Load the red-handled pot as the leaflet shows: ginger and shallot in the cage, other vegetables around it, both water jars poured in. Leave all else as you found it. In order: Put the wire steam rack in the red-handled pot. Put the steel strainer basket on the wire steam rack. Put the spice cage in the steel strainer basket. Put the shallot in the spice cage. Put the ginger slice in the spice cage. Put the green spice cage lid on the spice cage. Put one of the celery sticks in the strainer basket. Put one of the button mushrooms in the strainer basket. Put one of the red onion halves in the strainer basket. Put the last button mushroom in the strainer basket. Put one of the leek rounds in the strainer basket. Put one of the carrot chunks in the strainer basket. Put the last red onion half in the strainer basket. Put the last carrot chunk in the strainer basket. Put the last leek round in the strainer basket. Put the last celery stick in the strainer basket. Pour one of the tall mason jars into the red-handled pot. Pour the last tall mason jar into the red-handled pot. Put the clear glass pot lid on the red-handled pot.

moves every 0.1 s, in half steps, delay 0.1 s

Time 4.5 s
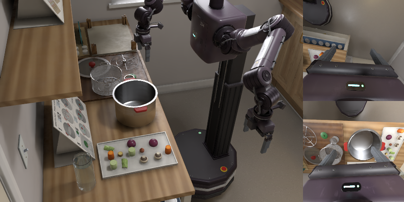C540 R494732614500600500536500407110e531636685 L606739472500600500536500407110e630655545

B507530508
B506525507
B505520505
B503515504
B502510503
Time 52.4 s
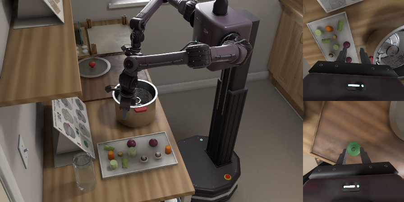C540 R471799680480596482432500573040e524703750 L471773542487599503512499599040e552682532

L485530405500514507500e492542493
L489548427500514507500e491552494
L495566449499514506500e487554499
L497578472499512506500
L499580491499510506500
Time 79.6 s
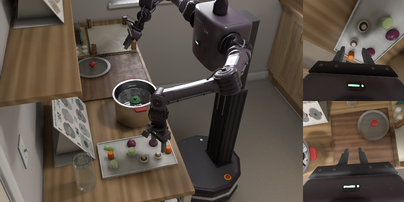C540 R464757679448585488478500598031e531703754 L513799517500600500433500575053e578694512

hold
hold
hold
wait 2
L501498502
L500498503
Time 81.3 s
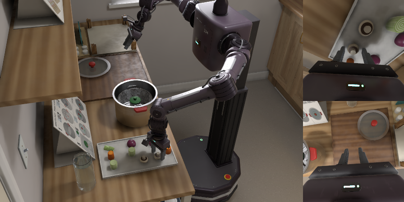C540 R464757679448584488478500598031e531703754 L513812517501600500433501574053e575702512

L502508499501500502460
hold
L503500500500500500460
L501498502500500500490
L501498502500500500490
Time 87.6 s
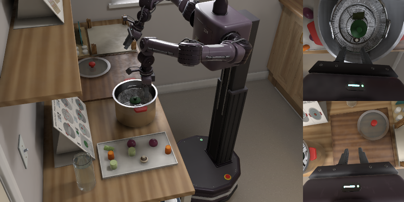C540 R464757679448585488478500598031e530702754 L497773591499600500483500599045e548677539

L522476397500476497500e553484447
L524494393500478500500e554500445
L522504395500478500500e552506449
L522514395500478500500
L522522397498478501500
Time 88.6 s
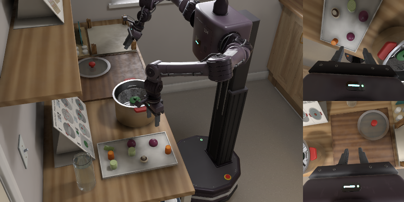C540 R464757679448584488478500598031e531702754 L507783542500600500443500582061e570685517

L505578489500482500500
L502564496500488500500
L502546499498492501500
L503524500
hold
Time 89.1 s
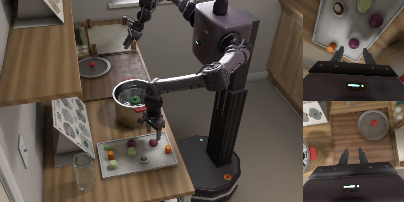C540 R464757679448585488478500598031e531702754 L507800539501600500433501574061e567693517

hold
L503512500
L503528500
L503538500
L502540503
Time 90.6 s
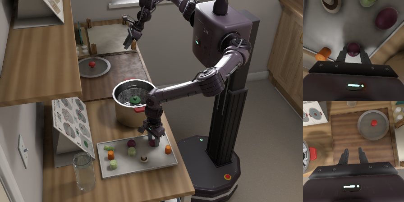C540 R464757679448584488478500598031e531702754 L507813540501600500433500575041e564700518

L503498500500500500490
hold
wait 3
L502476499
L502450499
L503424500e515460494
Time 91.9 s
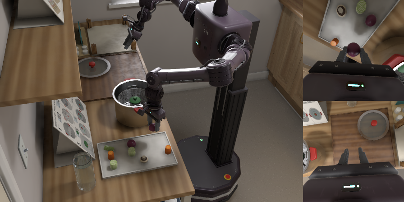C540 R464757679448584488478500598031e531703754 L506781542500600500433500574041e571685517

L457442556500506500500
L445466575500508500500
L440484584499508498500e423488561
L438492585500508500500e425490567
L440494584501508502500e430496571
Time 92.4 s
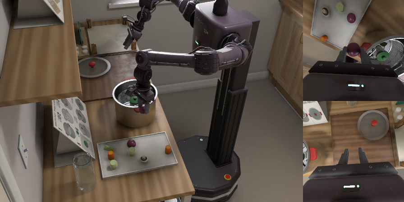C540 R464757679448585488478500598031e531703754 L491772561501600500438501579041e554680530

L441494582501506502500e436490582
L441494582501506502500e439492589
L442494580501508502500
L449504572501508502500
L460520557500506500500
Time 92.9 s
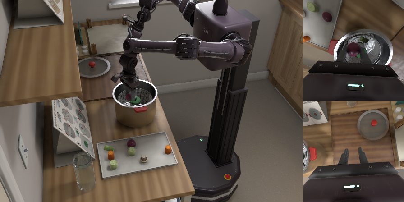C540 R464757680448584488478500598031e531703754 L474771584500600500444500583041e539680552

L476546532
L491568514
L501580502
L503582498500500503500
L503584498
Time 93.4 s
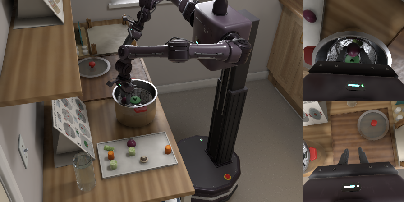C540 R464757679448584488478500598031e530702754 L470790588501600500445500583041e534692559

L504580499
L504564499
L504544499501500502511
L504524499
L503512498
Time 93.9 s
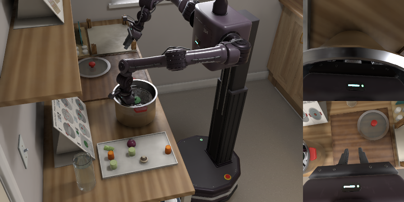C540 R464757679448585488479500598031e531702754 L471806588500600500445500583041e532702561

hold
hold
hold
hold
hold
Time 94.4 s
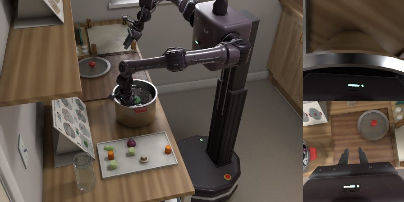C540 R464757679448584488478500598031e531702754 L470806588500600500445500583052e532702561

L504474499
L504446499
L502420499
L504404499
L504394499
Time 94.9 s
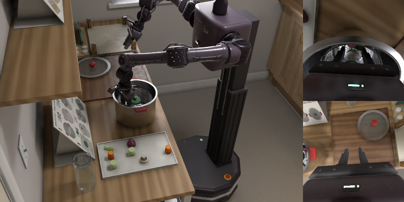C540 R464757679448584488478500598031e531702754 L470790589499600500445500583052e534692558

L503392498
L503396498
L505406494499498498503e511446515
L512436479499490498500e513460501
L516468461500480500500e517472483
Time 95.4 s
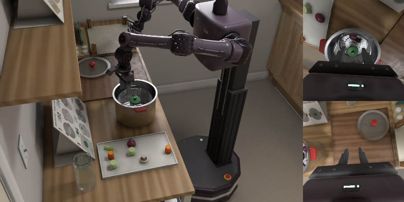C540 R464757680448584488478500598031e531702754 L471765587500600499442500582052e538677557

L523502436502468499500e519492461
L529526417500460500500e522510445
L533540406500454500500e526520437
L535542405500452500500
L534542408500452500500
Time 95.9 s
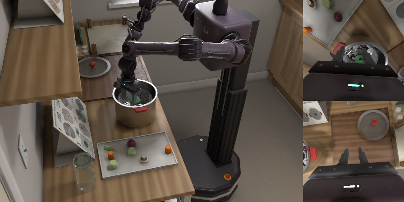C540 R464757679448585488478500598031e530703754 L478772565500600500416500554055e546679541

L534540408500450500500
L535540405500450500500
L534542404500452500500
L534542404500452500500
L535540405500452500500
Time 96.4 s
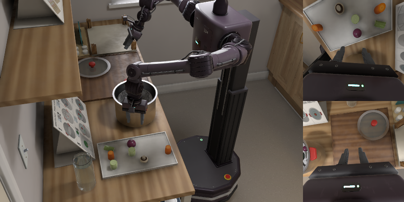C540 R464757679448584488478500598031e531703754 L487783539500600500401500510055e556688526

L535540405500452500500
L533542406498452501500
L530544416498456501500
L525542430500464500500
L517540453500476500500
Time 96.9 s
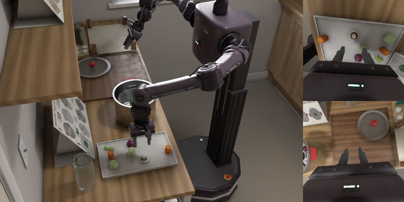C540 R464757679448584488478500598031e531703754 L495795515500600500405500468055e563696519

L511534475500486500500
L506520491
hold
hold
hold
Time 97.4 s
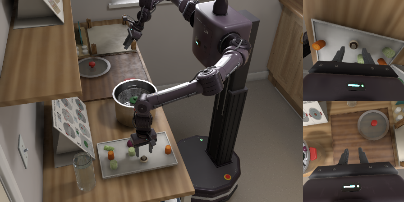C540 R464757679448584488478500598031e531703754 L496800512500600500407500462055e563699519

hold
hold
L501498502
L501498504
hold
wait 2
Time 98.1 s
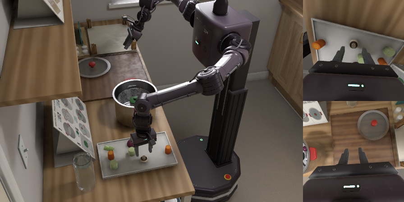C540 R464757679448584488478500598031e531703754 L495800512500600500407500463055e563699519

L504514499
L503530498
L503540498
L503540498
L504536499
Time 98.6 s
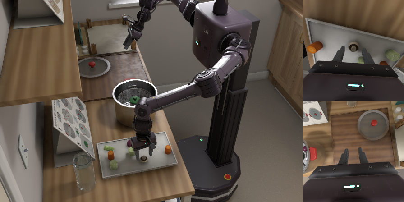C540 R464757679448584488478500598031e531703754 L496808512500600500407501463055e562704520

L503526500498500501460
L503516500498500501460
L502508499500500500460
hold
L503500500500500500460
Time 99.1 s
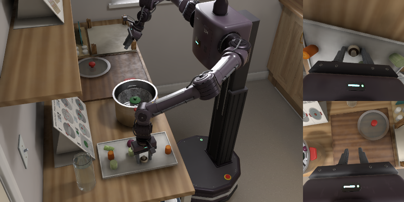C540 R464757679448584488478500598031e531703754 L496813512500600500407500463038e560706521

L503500500500500500462
hold
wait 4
L503474500
L503446500e505466494
Re496498498 L503418500
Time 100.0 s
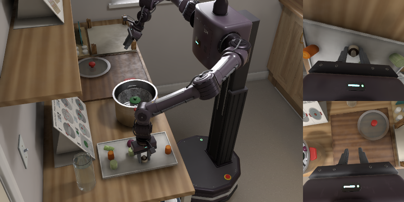C540 R464757679448585488478500598031e531703754 L495809512500600500407500463035e562703520

L506400501500500500500
L503390510500502500500
L503398525500504500500
L498412551500510500500
L497432577502516499500
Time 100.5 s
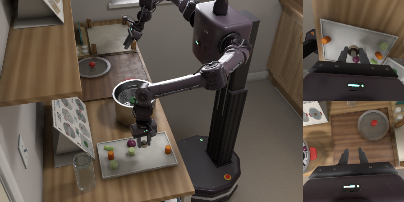C540 R464757679448584488478500598031e531703754 L496783515499600500406499465035e567689518

L495456598502520499500e481472519
L496474607500522500500e476468525
L497482608500524500500
L496482610500524500500
L496482610500522500500e462484536
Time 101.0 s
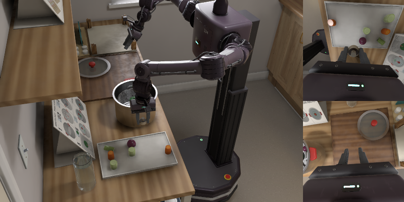C540 R464757679448585488478500598031e531703754 L494773543500600500401500485035e561682524

L497484608502522499500e459474545
L497482608502522499500e458472551
L497482608500522500500e457480553
L495482608501524502500
L496484607501524502500
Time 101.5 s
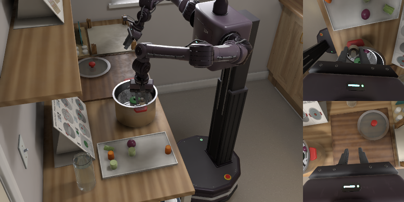C540 R464757679448585488478500598031e531703754 L492768573500600499400500506035e551676537

L496484607500522500500
L498484606502522499500
L499490597502520499500
L499502583501518502500
L499532553501512502500
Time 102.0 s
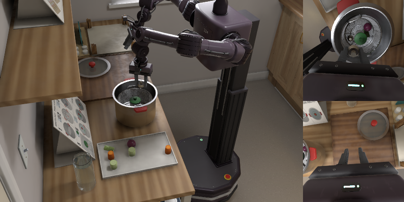C540 R464757679448584488478500598031e530702754 L490765602501600500404501526035e541675553

L500562524
L503580508
L503586500
L503588498
L503584498
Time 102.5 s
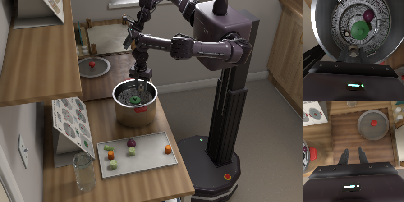C540 R464757679448585488478500598031e530702754 L490785607501600500405501530035e535688557

L503568498
L503548500500502500510
L503526500
L503512498
hold
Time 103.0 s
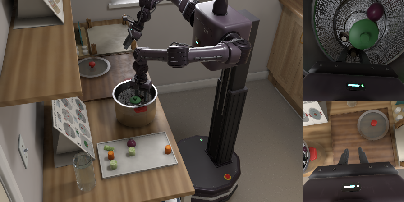C540 R464757679448584488478500598031e530702754 L490799608501600500405501531035e534695558

hold
hold
hold
hold
hold
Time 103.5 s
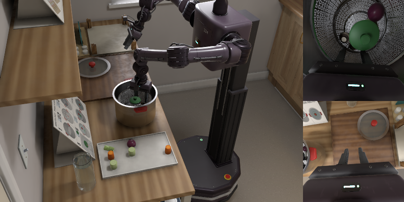C540 R464757679448584488478500598031e530702754 L490799607501600500405501531045e534695558

hold
hold
L503498498
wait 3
L503474498
L503448498e506466495
L503422498e511448495
L503406498500498500504
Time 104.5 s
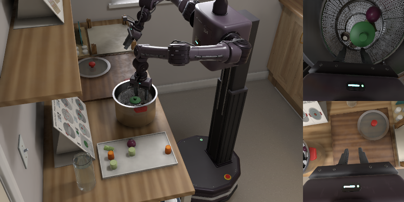C540 R464757679448585488478500598031e530702754 L490789607500600500405500531045e535688556

L501412484500492500500
L500432466500486500500
L496460434500474500500
L493482409500464500500
L492492394500458500500
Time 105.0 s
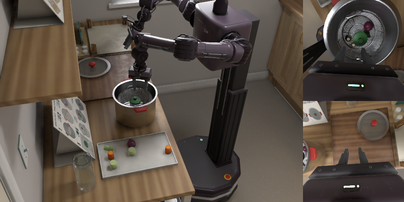C540 R464757679448584488478500598031e530702754 L489774594500600500401500512049e542681547

L493494391500456500500
L492496394500456500500e527492463
L492494394500456500500e527482473
L491492393498456501500e524494472
L491494393500456500500e520506473
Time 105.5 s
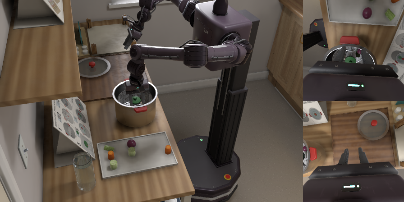C540 R464757679448585488478500598031e531703754 L486772565500600500405500470049e550679535

L491494390500456500500
L491496390500456500500
L491496393500456500500
L492500394498456501500
L493518406498462501500
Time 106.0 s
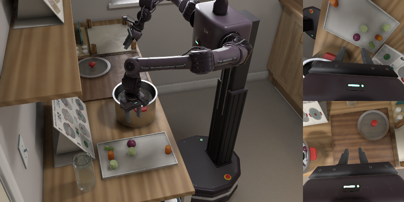C540 R464757679448584488478500598031e531702754 L482772535500600500426500433049e555683529

L493540423500468500500
L496564451500480500500
L500578473498490501500
L503584490498496501500
L503582498
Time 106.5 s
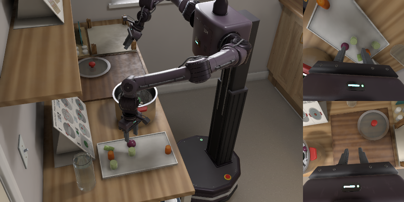C540 R464757679448585488478500598031e531703754 L481789522500600500438501421049e552694529

L503566500
L504546502
L503524500
hold
hold
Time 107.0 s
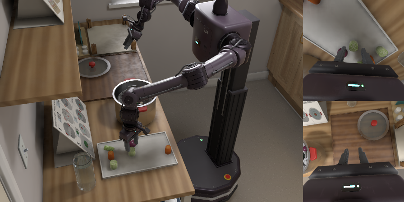C540 R464757679448584488478500598031e531703754 L481801522500600500438500421049e550701530

hold
hold
L503516500
L501532502
L502536503
L502530503500500500460
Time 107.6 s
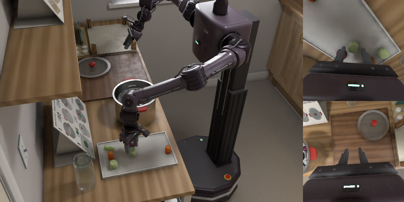C540 R464757679448585488478500598031e531703754 L481806523500600500438500421049e549705531

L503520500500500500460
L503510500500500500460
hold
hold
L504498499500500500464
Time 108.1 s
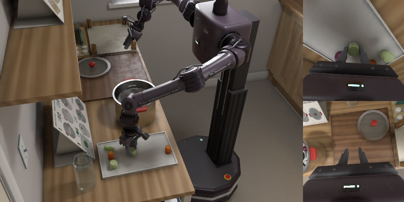C540 R464757679448584488478500598031e531703754 L480809523500600500438500421031e548707533

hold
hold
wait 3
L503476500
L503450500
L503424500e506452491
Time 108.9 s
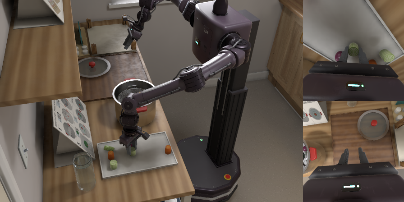C540 R464757679448585488478500598031e531703754 L480806523500600500438500421030e549704531

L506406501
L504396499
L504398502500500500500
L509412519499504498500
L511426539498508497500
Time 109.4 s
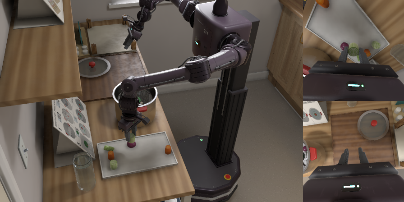C540 R464757679448584488478500598031e531703754 L481780523500600500438500422031e553688529

L516448565496514495500e495462516
L518462589495520494500e489458525
L522470598495522494500e484462532
L522472598497522492500e482460540
L522474598497522492500e480460547
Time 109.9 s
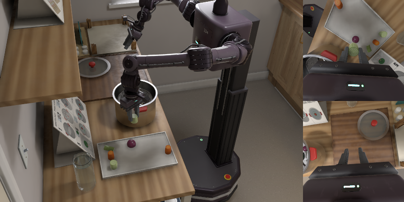C540 R464757679448585488478500598031e531703754 L485768545504600495426500433030e552677535

L521472596495522494500e478456555
L521472596495522494500e480462557
L521472596497522492500e482464563
L521474593498520494500e482466567
L520478585496518495500e483476562
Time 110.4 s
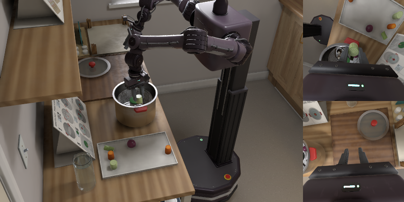C540 R464757679448585488478500598031e531703754 L489761572509599490414503450030e547665551

L517494564496514495500
L512516543498510497500
L507546520502506499500
L504570505
L503580498500500500500
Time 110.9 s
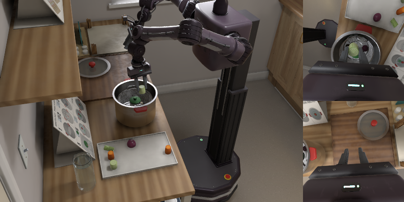C540 R464757679448584488478500598031e530702754 L492766585511598487409505459030e542669556

L502582499
L503584500
L504582499
L504582499
L503578498
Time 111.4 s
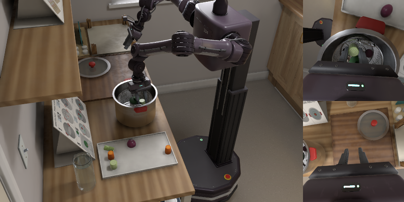C540 R464757680448584488478500598031e531703754 L492789585512598486409505458030e536684557

L503562500
L503544498501500502510
L503526498
L504512499
hold
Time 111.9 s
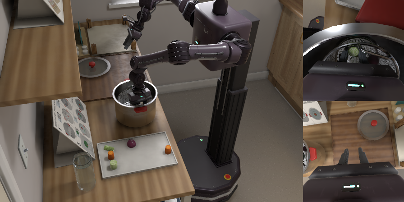C540 R464757679448584488478500598031e530703754 L492803585511598487409505458034e534691558

hold
hold
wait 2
L502474499
L502448499
L503422498
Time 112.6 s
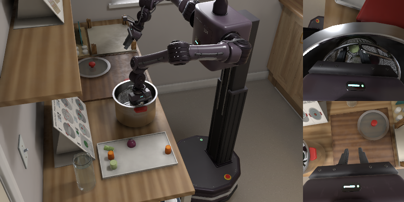C540 R464757679448585488478500598031e530702754 L492799585511599487409504459040e535688557

L504406499
L504394499
L504396499
L505408494e521446505
L509426486500498500506e525444507
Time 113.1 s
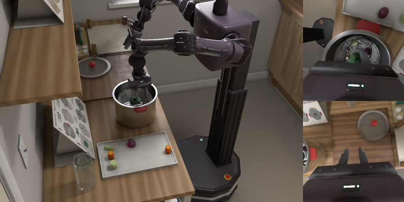C540 R464757679448584488478500598031e530703754 L492773585511599487409504458040e541672554

L519460469501492502500e527462483
L532492449502488503500
L543518429504484505500
L546534417504482505500
L549538415505480504500
